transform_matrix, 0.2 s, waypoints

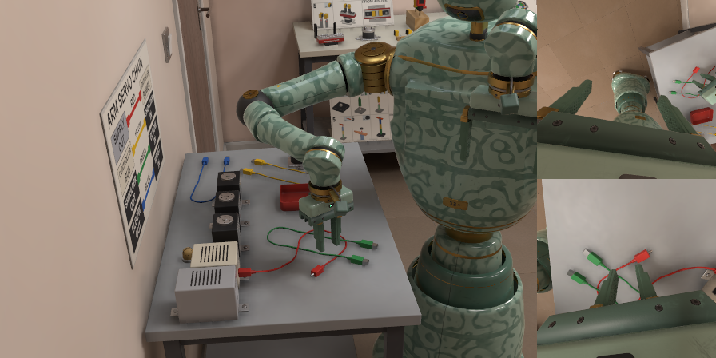R 438 -192 71, -1 2 -100, 89 -46 -2, 30. L 437 146 347, 0 0 -100, 0 -100 0, 110. Base. Camera 1422 344 829, -73 -50 -47, -54 84 -6
right matrix: 0.458 0.889 -0.010 0.438 0.889 -0.458 0.021 -0.192 0.014 -0.019 -1.000 0.071; gripper: 0.030
left matrix: 1.000 0.000 0.000 0.437 0.000 -1.000 0.001 0.146 0.000 -0.001 -1.000 0.347; gripper: 0.110
base: 0.000 0.000 0.000

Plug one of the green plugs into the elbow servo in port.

right matrix: 0.135 0.991 -0.016 0.415 0.991 -0.135 0.021 -0.170 0.019 -0.018 -1.000 0.069
base: 0.000 0.000 -0.001
